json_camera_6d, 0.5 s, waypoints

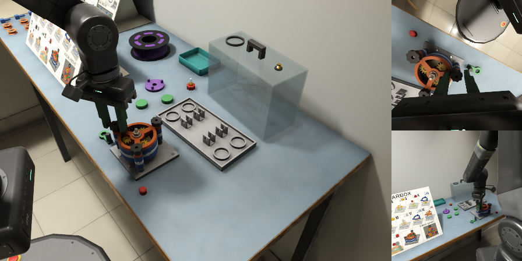R -183 -15 729, 1 73 68, -94 -22 25, 32. Base. Camera 567, -1 -73 -68
{"arm": {"position": [-0.183, -0.015, 0.729], "rotation": [-0.338, 0.641, -0.689, -0.941, -0.223, 0.254], "gripper": 0.032}, "base": [0.000, 0.000, 0.000]}

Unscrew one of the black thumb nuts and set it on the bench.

{"arm": {"position": [-0.183, -0.015, 0.729], "rotation": [-0.266, 0.656, -0.707, -0.964, -0.174, 0.201], "gripper": 0.000}, "base": [0.000, 0.000, 0.000]}
